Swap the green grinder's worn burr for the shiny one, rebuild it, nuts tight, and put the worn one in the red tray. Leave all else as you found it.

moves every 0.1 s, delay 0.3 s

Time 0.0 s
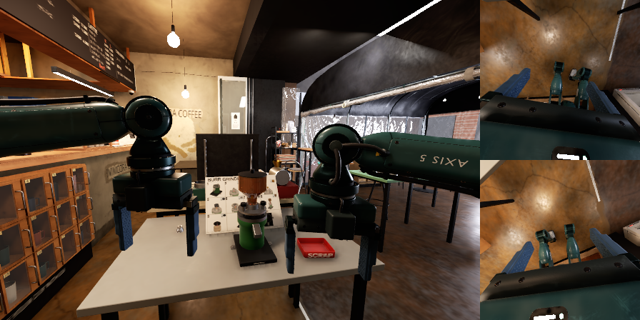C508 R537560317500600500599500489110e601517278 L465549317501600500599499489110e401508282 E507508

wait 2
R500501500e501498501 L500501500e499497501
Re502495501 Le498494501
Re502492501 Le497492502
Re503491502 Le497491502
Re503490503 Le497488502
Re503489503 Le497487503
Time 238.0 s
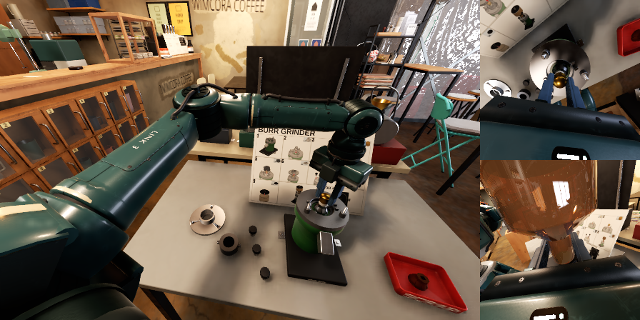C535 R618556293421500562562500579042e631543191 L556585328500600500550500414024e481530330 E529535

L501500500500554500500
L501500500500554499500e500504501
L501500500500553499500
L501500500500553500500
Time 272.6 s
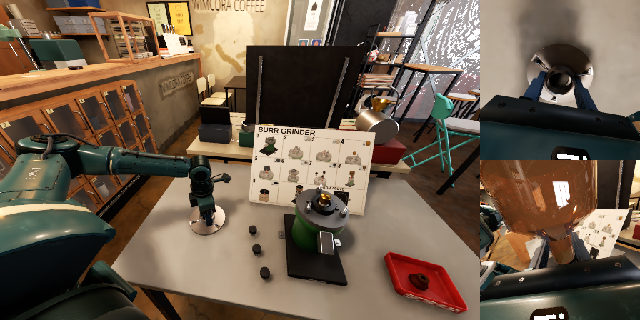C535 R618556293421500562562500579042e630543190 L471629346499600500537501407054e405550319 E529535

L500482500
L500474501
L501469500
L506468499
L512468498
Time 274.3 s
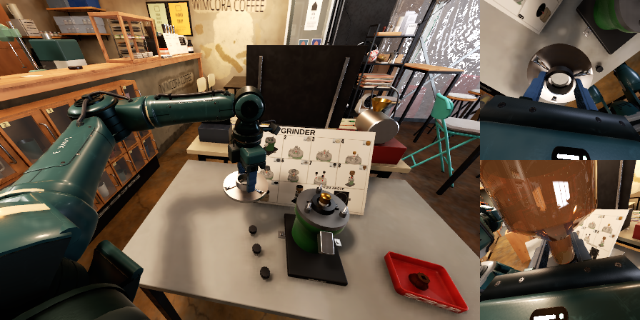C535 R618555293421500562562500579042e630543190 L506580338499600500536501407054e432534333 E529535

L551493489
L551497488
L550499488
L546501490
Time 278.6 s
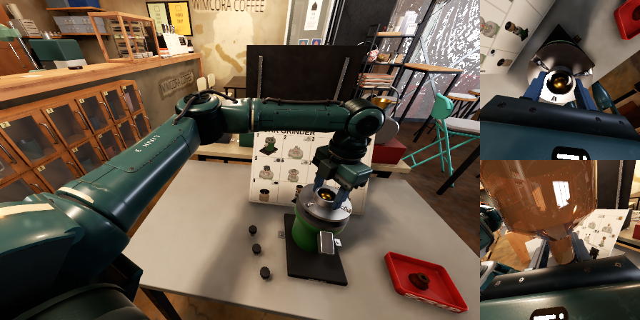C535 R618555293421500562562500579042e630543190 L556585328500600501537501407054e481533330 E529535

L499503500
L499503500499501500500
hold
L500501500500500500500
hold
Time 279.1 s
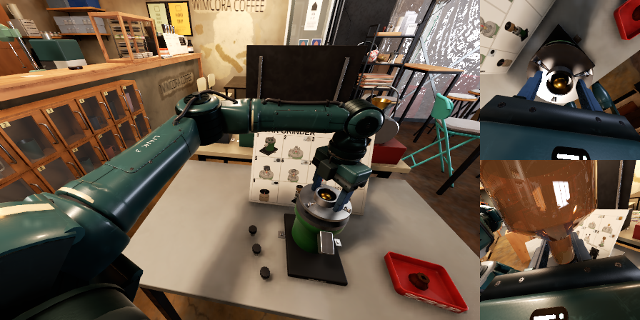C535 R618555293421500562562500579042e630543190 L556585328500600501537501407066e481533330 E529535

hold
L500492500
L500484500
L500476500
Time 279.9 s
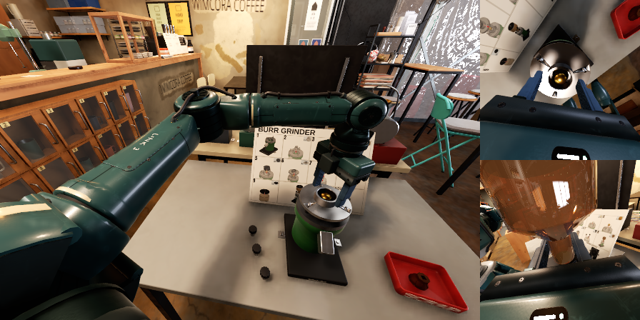C535 R618555293421500562562500579042e630543190 L556579328500600500537500407066e481531330 E529535

L454498504500491500500
L449500504500490500500
L449503504500490500500
L451511504499489501500
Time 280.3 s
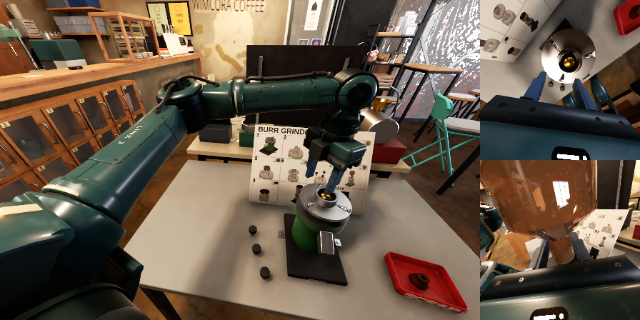C535 R618555293421500562562500579042e630543190 L546572329500600500543500410053e471527332 E529535

L454520503499488501500
L463532502500488500500e462512498
L474542501500488500500
L485548501499488501500
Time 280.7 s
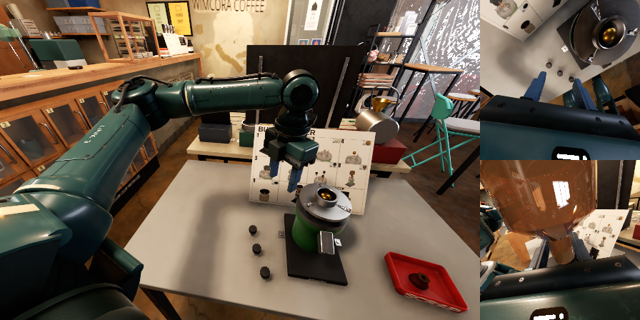C535 R618555293421500562562500579042e630543190 L524574330500600500557500418053e449529335 E529535

L493550501499489500500
L497550500500491500500
L498547499500492500500
L499538499500494500500
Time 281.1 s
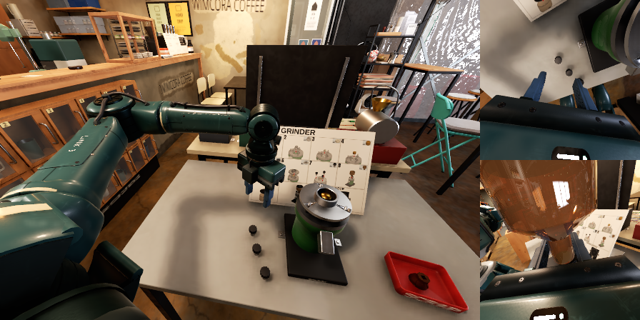C535 R618555293421500562562500579042e631543190 L512592331500600500571500430053e437536334 E529535

L500528500500496500500e502511500
Re500500500 L500521500e502507500
L500516499e501505500
L500508499e500504500
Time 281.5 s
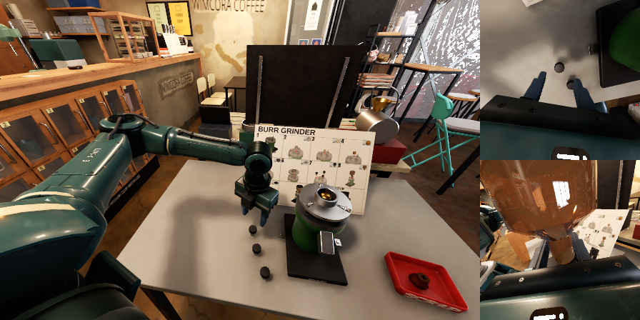C535 R618555293421500562562500579042e630543190 L510612331499600499579500439053e437546334 E529535

L500501500e500500500
Le499500500
hold
hold
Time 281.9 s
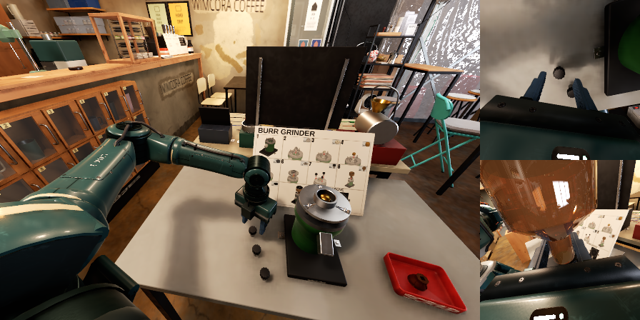C535 R618556293421500562562500579042e630544190 L510620331499600499580500440053e438549334 E529535

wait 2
L499507501500499500486
L499513501
L499515500500500499500
L500513499
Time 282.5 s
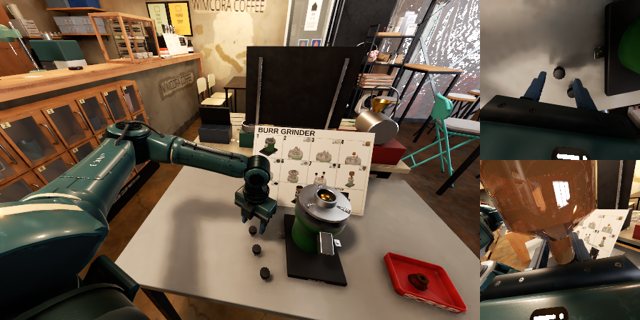C535 R618556293421500562562500579042e630544190 L510620331500600499580500440053e438549334 E529535

L500508500
hold
hold
L499500499501500500476
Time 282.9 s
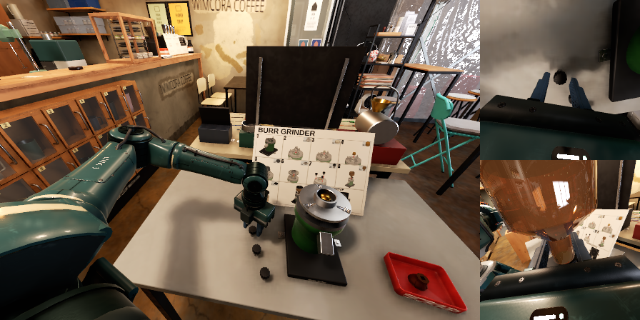C535 R618556293421500562562500579042e630544190 L510626331500600500580500440039e437552334 E529535

L500499500
hold
hold
hold
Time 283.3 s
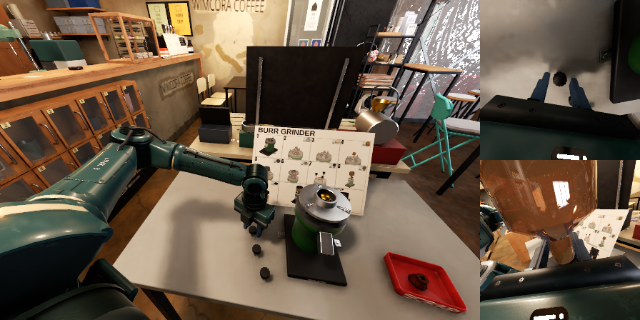C535 R618556293421500562562500579042e630544190 L510626331500600500580500440037e438552334 E529535

hold
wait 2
L500492500
L499483500
L500475500500499500500
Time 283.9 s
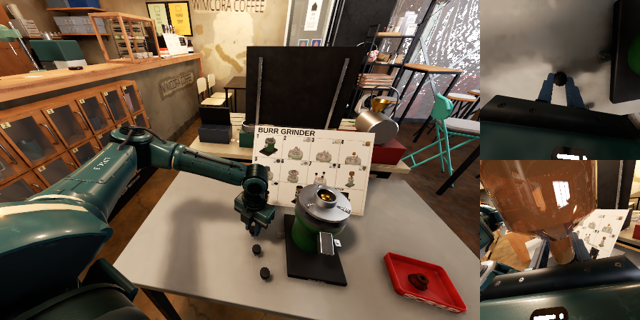C535 R618556293421500562562500579042e630544190 L510626331500600500580500440024e438552334 E529535

L500470500500496501500e498485501
L500464500499491501500e499481501
Re500502500 L501459500499485500500e498480500
L502453500500479500500
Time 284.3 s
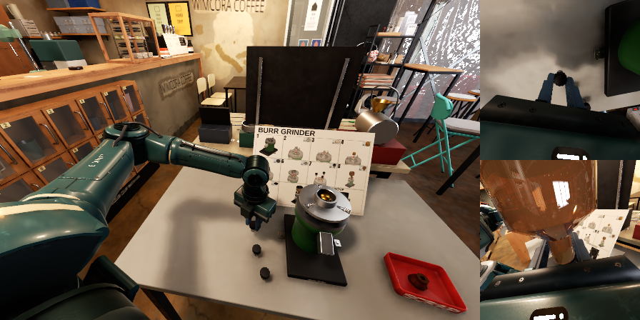C535 R618556293421500562562500579042e631544190 L510618331500600501581500442024e437549334 E529535

L503450500500475500500
L507449499500472500500
L512450498500470500500
L523456496500468501500e526473500
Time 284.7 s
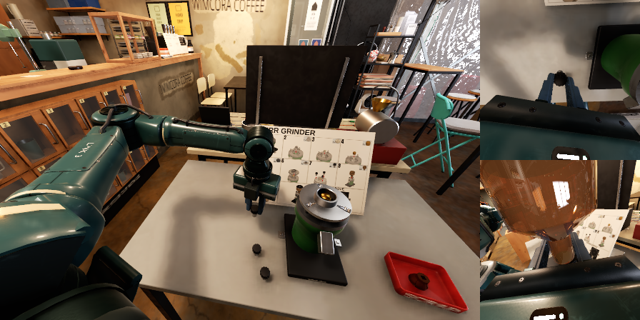C535 R618555293421500562562500579042e630544190 L511598331500600500594500465024e436540334 E529535

L534465493500466500500
L544478491500467500500
L549489490499469500500
L551496489500471499500
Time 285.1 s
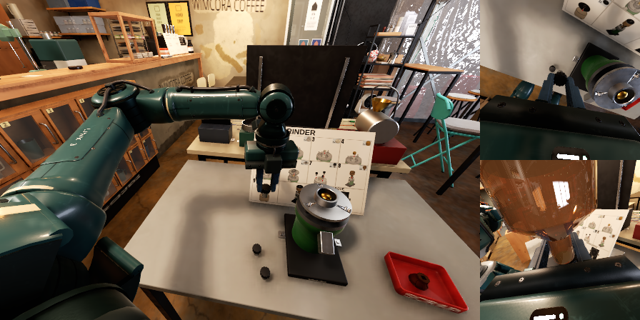C535 R618555293421500562562500579042e631544190 L519577329500600500599500511024e442530334 E529535

L552499489500473499500e549492490
Re501497501 L552500489500474499500
L551501490501474499500
L544503491501477500500
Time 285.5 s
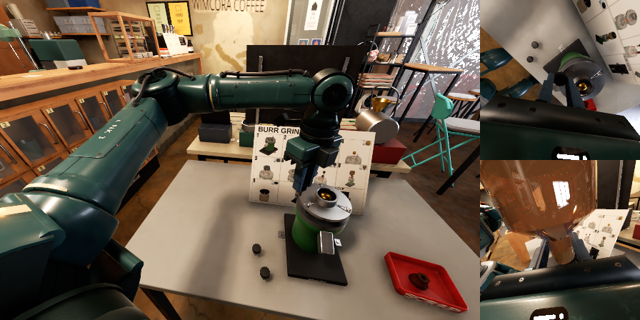C535 R618555293421500562562500579042e630544190 L540572325499600500584501555024e463524333 E529535

L536505493500482500500
L522509496500489499500
L509512498500495499500
L503508500
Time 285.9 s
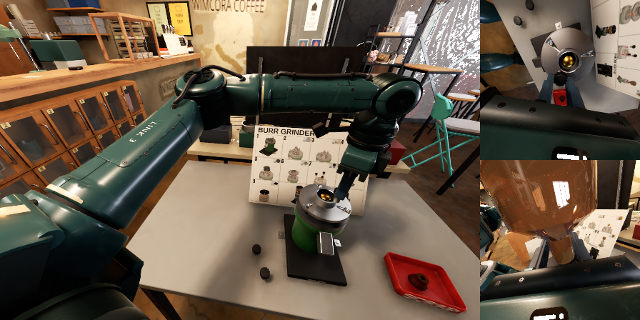C535 R618556293421500562562500579042e630544190 L561573321499600500559501581024e485522326 E529535

hold
hold
hold
hold
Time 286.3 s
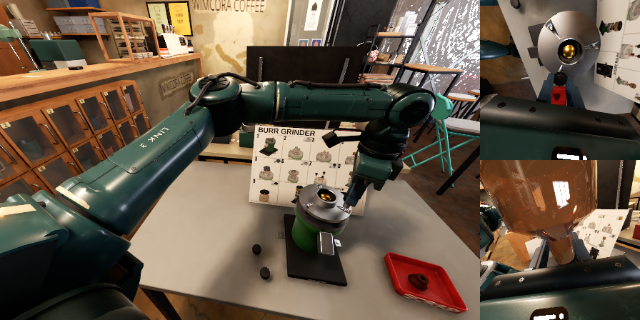C535 R618556293421500562562500579042e630544190 L565577320500600500552500585024e491525324 E529535

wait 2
L499501500
L499503500
L500504499
L500505499
L500507499500500500500
L500500500
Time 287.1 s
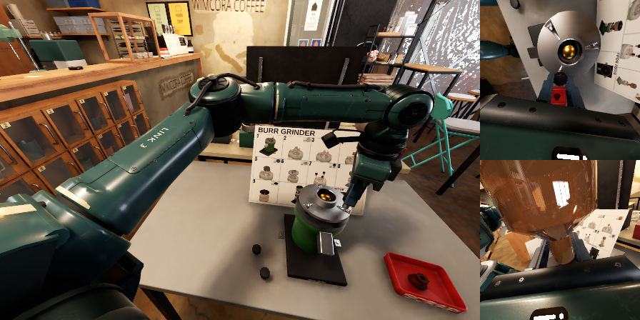C535 R618556293421500562562500579042e630544190 L565577320500600500553500585024e491525324 E529535

hold
hold
hold
hold
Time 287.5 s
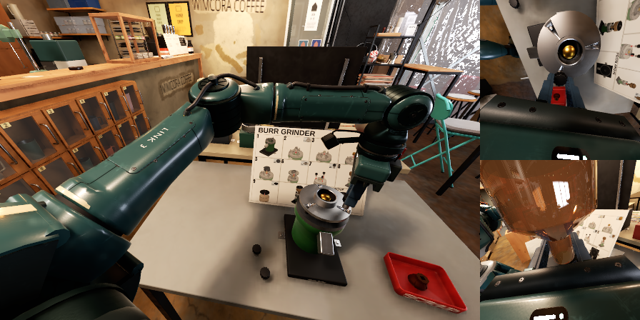C535 R618556293421500562562500579042e631544190 L565577320500600500552500585024e491525324 E529535

hold
L500501499500509500500
L500501500500527500500
L500502500500540500500
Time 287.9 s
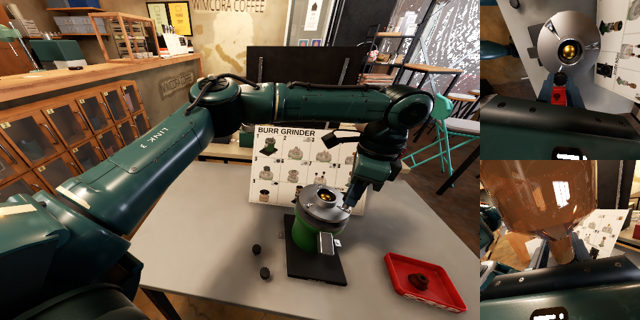C535 R618556293421500562562500579042e630544190 L565577320500600500553500585024e490525324 E529535

L500503500500544500500
L499503500500545500500
L499503500500546500500
L499503500500546500500
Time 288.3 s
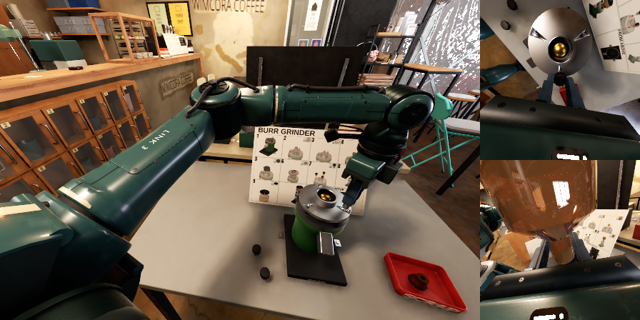C535 R618556293421500562562500579042e630544190 L565577320500600500584500555024e491527325 E529535

L499503500500546500500
L499503500500546501500
L500503500500546501500
L500502500500545500500
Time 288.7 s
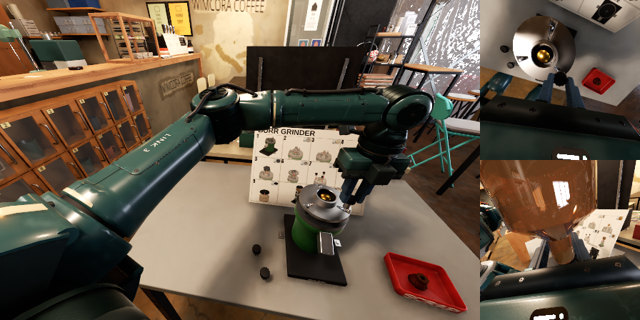C535 R618556293421500562562500579042e630544190 L565577320501600500599499489024e490529325 E529535

L500501500500545499500
L500501500501545500500
L500502500501545500500
L501502500500546500500
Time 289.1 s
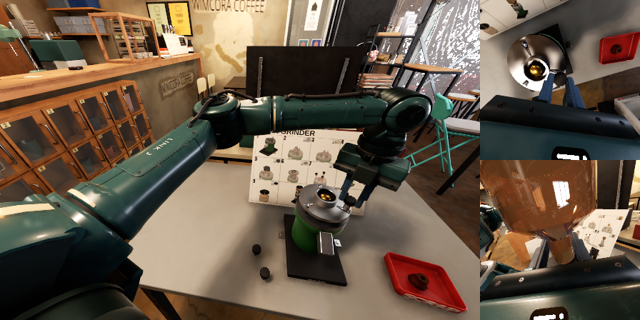C535 R618556293421500562562500579042e630544190 L565578320500600499569499428024e491532326 E529535

L502503500500546500500
L502503500500545499500
L502503500500545499500
L502503500500546500500
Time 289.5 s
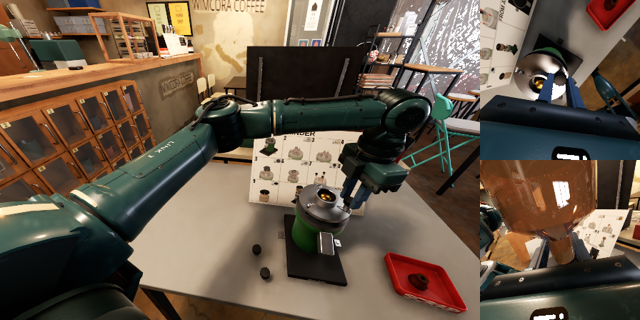C535 R618556293421500562562500579042e631544190 L565579320500600500507500400024e491535326 E529535

L502503500500546500500
L501503500500545499500
L501503500500545499500
L501503500500546500500
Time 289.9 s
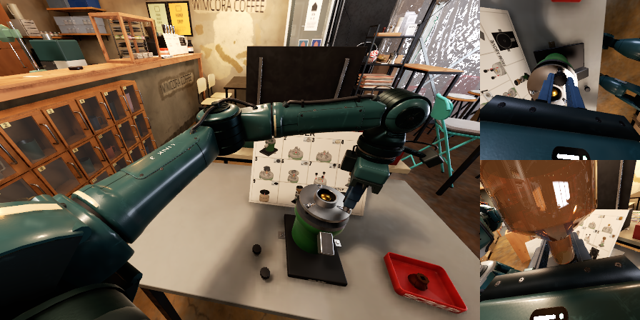C535 R618556293421500562562500579042e631544190 L565579320499600500441500419024e492536326 E529535

L500503500500546500500
L500503499500545500500
L500503499500545500500
L499503499500546500500
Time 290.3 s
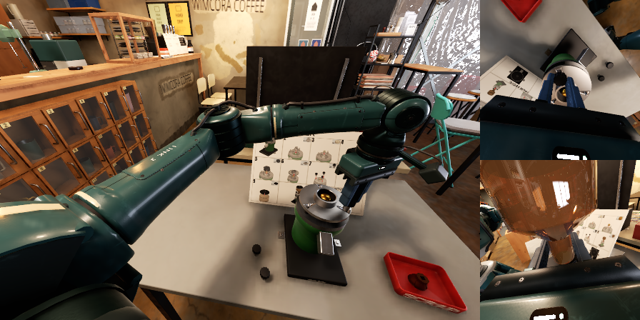C535 R618556293421500562562500579042e631544190 L565579320500600500403500475024e492537326 E529535

L499503499500546500500
L499503499500546500500
L499503499500545500500
L499503499500545500500
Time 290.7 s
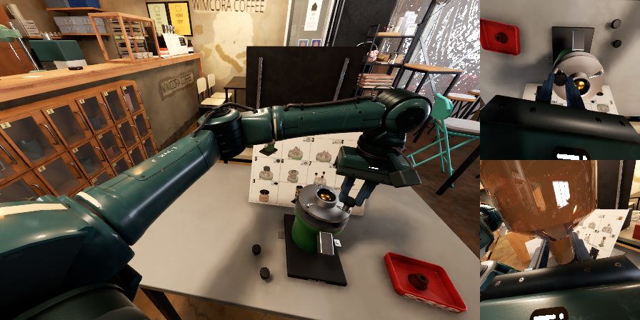C535 R618556293421500562562500579042e630544190 L565579320500600500410500543024e492538326 E529535

L498503499500540500500
L498503500500523501500
L498503500
hold
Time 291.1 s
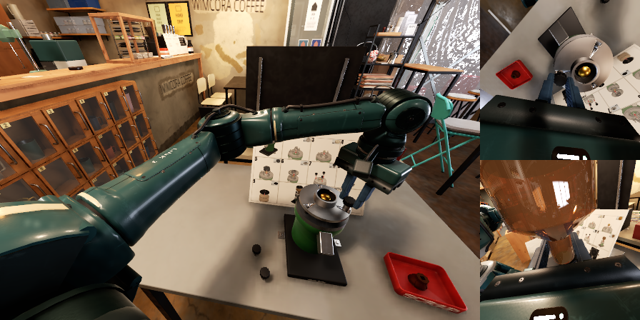C535 R618556293421500562562500579042e630544190 L566579320501600501457500590024e492539326 E529535

hold
L500500500500500500500
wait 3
L499501500499476501510
L498503500499453501500
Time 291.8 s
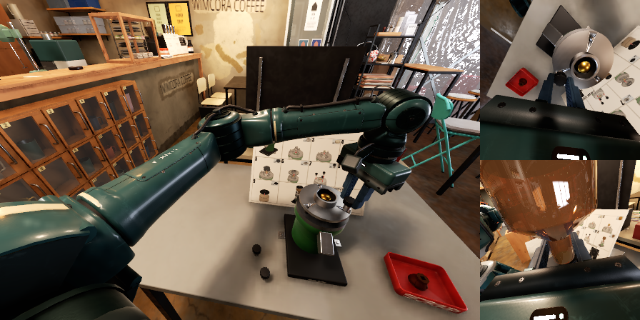C535 R618556293421500562562500579042e630544190 L566579320501600501469500595024e492540326 E529535

L498502500500446500500
L499500500500446500500e498498501
L500500500500446500500
L500500500500446500500
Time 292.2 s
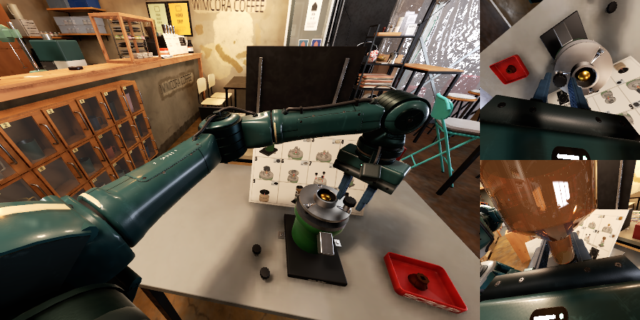C535 R618556293421500562562500579042e630544190 L565580320500600500430500572034e492540326 E529535

L500500500500446500500
L500500500500446500500e500499500
L500500500499446500500
L500500500499446500500
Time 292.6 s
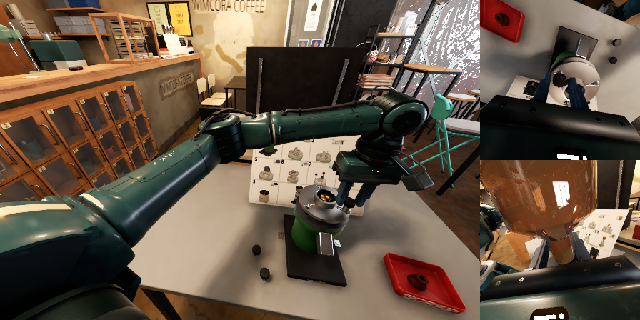C535 R618557293421500562562500579042e630544190 L565580320500600500400500498034e492541326 E529535

L500500500500446500500e500500500
Re500503500 L500500499500446501500
L500500500499445500500e500499500
L500500500499445500500
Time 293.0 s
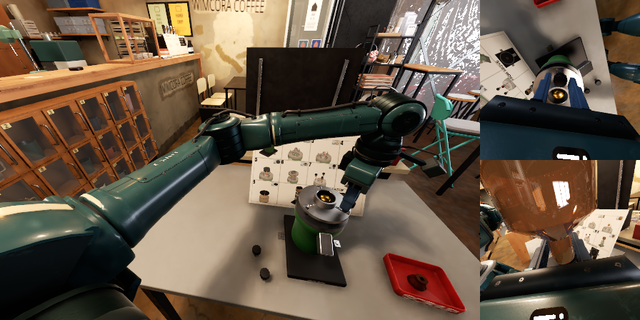C535 R618557293421500562562500579042e630544190 L565581320500600500434500425034e492542326 E529535

L500499500500446500500
L500500499500446500500
L500500500500446500500e500500500
L500500500499446500500
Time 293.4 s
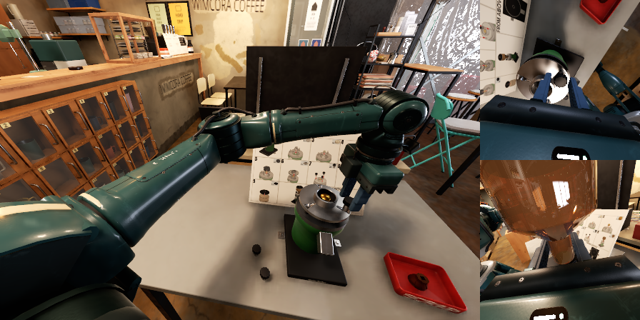C535 R618556293421500562562500579042e630544190 L565580320500600500511500401034e492541326 E529535

L500500500499446500500
L500500500500446500500e500499500
L500500500500446500500
L500500500500446500500
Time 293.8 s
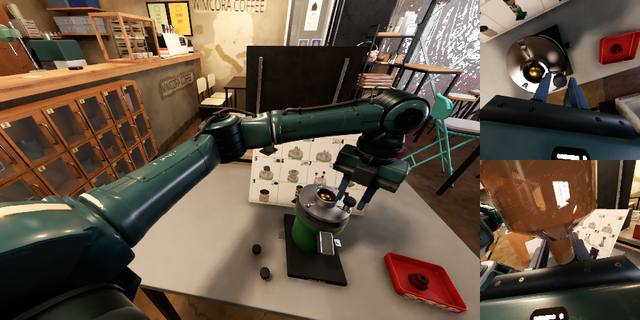C535 R618556293421500562562500579042e630544190 L565579320500600500580500441034e492541326 E529535

L500501500499445500500e500500500
L500500500499445500500
L499499500500446500500
L500500500500451500481
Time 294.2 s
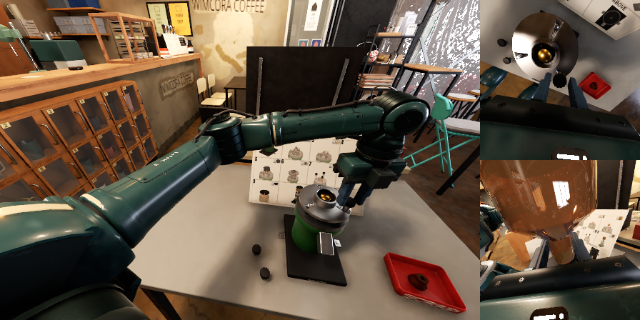C535 R618556293421500562562500579042e630544190 L565580320500600500598500519034e492542326 E529535

hold
L500500500500503500500
L500500500500529500500e500497500
L500500500500546500500
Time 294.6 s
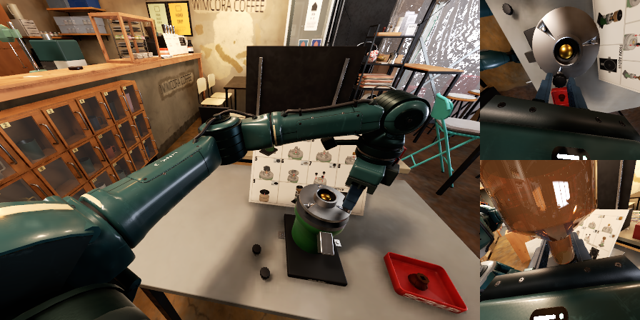C535 R618556293421500562562500579042e630544190 L565580320500600500560500580026e492542326 E529535

L500500500500552500500
L500500500501553500500
L500500500500554499500e499496501
L500500500500554500500
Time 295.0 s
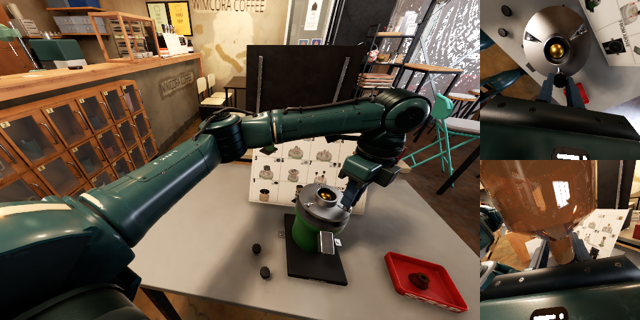C535 R618555293421500562562500579042e630544190 L565579320500600500590500543024e492541326 E529535

L500500500500554500500
L500500500500553499500
L500500500500553499500
L500500500500554500500
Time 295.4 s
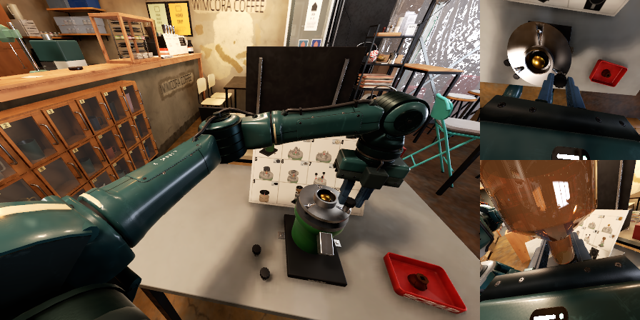C535 R618556293421500562562500579042e630544190 L565580320500600500593500464024e492541326 E529535

L500500500500554500500
L500500500500553499500e498498501
L500500500500553499500
L500500500500554500500
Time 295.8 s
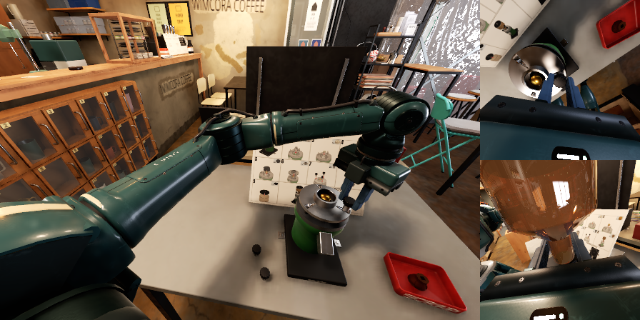C535 R618556293421500562562500579042e630544190 L565580320500600500537500407024e492542326 E529535

L500500500501554500500
L500500501501554500500
L500500501500553500500e499497500
L500500501500553499500
